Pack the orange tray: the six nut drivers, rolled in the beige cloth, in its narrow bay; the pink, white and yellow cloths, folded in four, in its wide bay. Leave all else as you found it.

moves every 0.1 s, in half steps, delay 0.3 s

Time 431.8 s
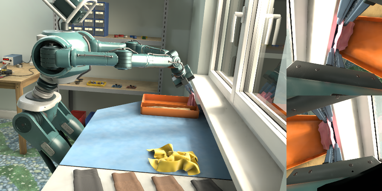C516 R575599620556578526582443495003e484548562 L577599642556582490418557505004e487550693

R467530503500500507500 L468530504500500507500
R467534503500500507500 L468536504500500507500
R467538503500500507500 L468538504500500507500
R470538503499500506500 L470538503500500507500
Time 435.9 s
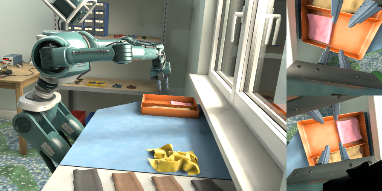C516 R537597623525593528597476494030e483538544 L539597645524597493403524506030e479544708

R448466454498528507500 L460466500501496502500
R448470454496530508500 L460468500501494502503
R450470455496530508500 L460470500501494502500
R450470455498530507500 L458472502500496503500
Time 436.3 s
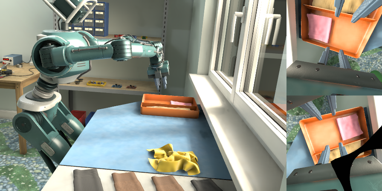C516 R532594619525593525596478486031e482533539 L535594646524597493403524505030e478543710

R452472454498530507500 L458472502498496501500
R455476454498532507500e479466469 L456472501500494503500
R459480456498532507500e478466474 L454476500500492503500
R462484456496532505500 L454478495501492502500e490482507
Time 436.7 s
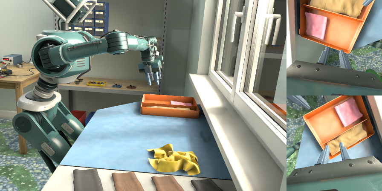C516 R521587609526595518592482464033e478526530 L526587646523597494403523501033e475540713

R464486457495534504500 L452480494500492503500e490482507
R464486457495536504500 L450480493500492503500
R466486458497534502500 L448482492500490503500
R466486458498534501500 L449482489500490503500
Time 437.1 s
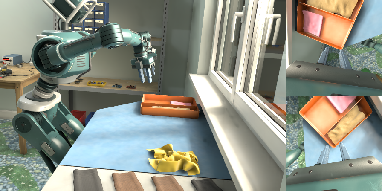C516 R512583600525596511582484446033e473519523 L517583646522597495403522496033e473537715

R467488457497534500500 L449482486500490503500
R468488459496536501500 L448482487500490503500
R470488460497536500500 L448484487500490503500
R468486459496534498500 L446486486498490504500
